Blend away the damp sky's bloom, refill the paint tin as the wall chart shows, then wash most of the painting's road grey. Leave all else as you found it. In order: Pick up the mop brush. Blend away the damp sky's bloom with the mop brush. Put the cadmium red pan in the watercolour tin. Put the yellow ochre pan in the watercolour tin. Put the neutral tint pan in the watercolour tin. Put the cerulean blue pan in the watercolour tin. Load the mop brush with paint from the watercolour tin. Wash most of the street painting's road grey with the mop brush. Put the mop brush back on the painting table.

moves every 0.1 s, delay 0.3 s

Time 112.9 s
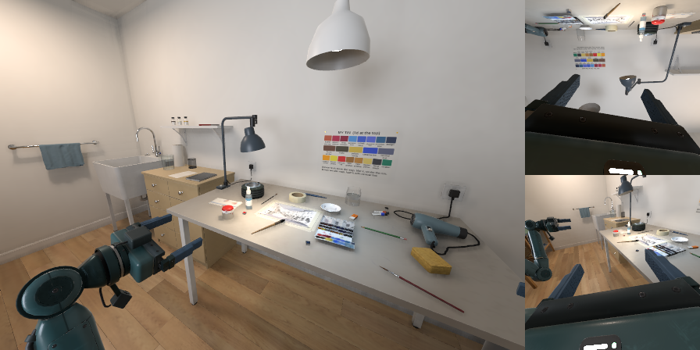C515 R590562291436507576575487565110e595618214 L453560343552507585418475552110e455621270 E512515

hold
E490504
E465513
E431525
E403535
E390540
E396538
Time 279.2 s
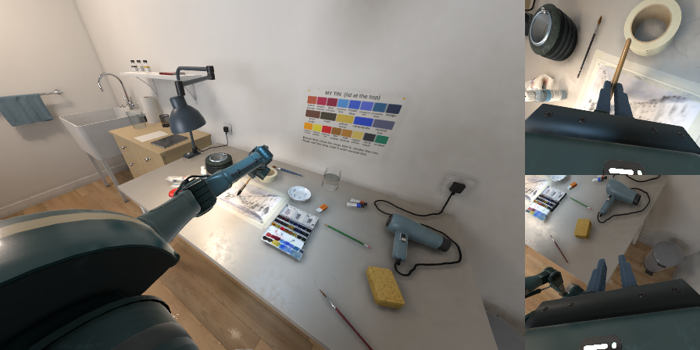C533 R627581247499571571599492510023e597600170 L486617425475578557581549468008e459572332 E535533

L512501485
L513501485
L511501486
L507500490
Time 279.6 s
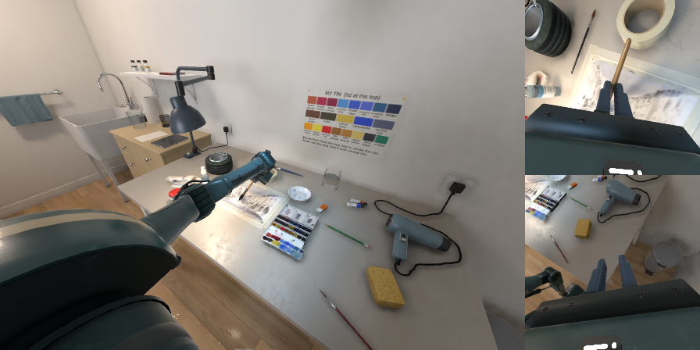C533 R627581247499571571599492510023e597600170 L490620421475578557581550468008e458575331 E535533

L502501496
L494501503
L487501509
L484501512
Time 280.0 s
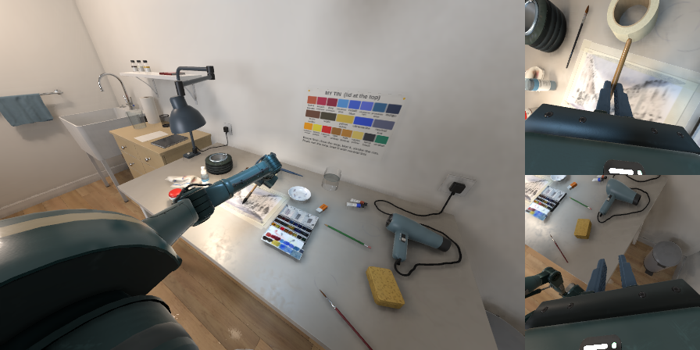C533 R627581247499571571599492510023e596600170 L494620415475578557581550468008e457577330 E535533

L485501513
L485501513
L485501513
L485501512
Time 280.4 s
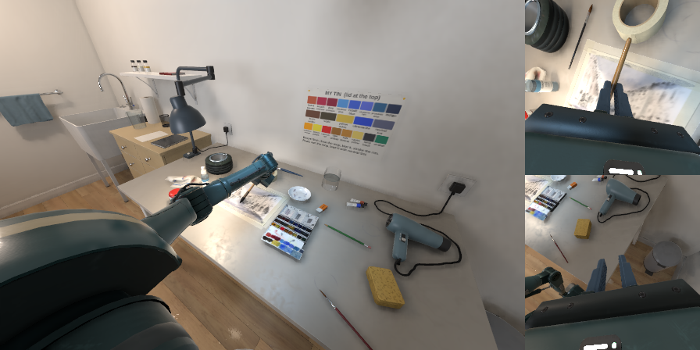C533 R627581247499571571599492510023e597600170 L490620418475578557581549468008e456577330 E535533

L485501511
L483501508
L482501504
L489501499
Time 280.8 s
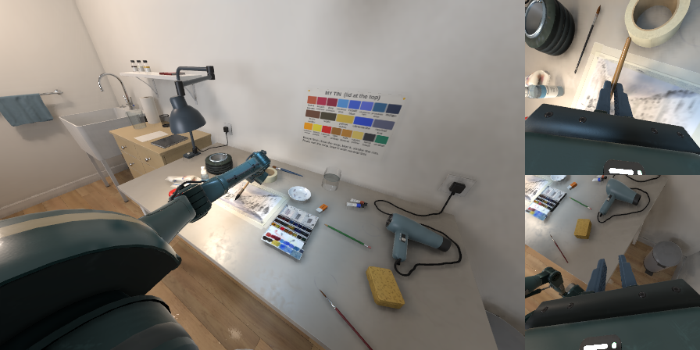C533 R627581247499571571599492510023e596600170 L483621423475578557581549468008e455575331 E535533

L498501495
L507501492
L513501490e500501500
L517501490
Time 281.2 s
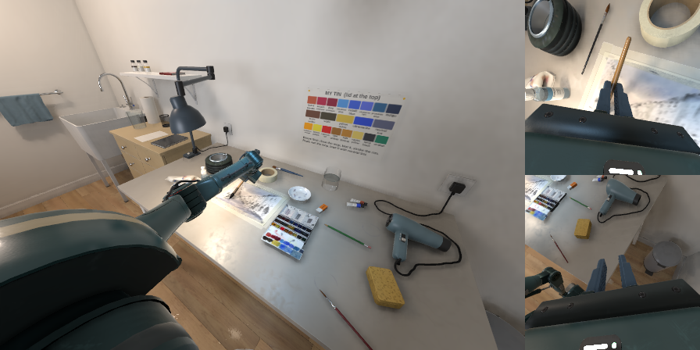C533 R627581247499571571599492510023e597600170 L477621425475578557581549468008e451575331 E535533

L517501490
L518501489
L517501489
L517501490
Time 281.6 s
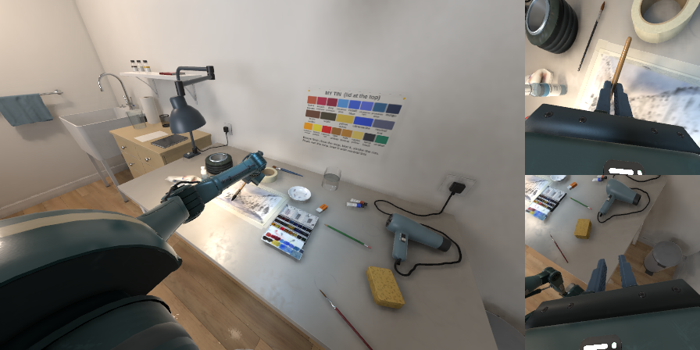C533 R627581247499571571599492510023e596600170 L481621421474578557581550468008e451576330 E535533

L516502490
L517502489
L516501489
L517501490
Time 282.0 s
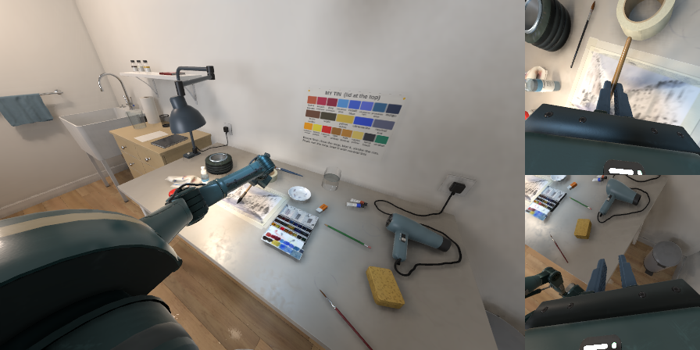C533 R627581247499571571599492510023e597600170 L489621417474578557580550468008e454577330 E535533

L517501490
L517501490
L517502489
L516502489
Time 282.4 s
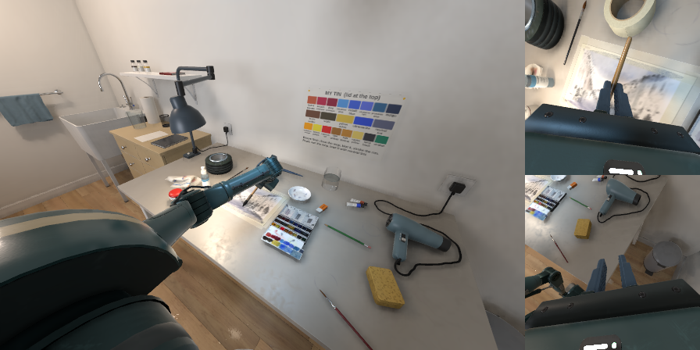C533 R627581247499571571599492510023e597599170 L496622412474578557580550468008e457579329 E535533

L515501488
L515501487
L515502487
L515502487
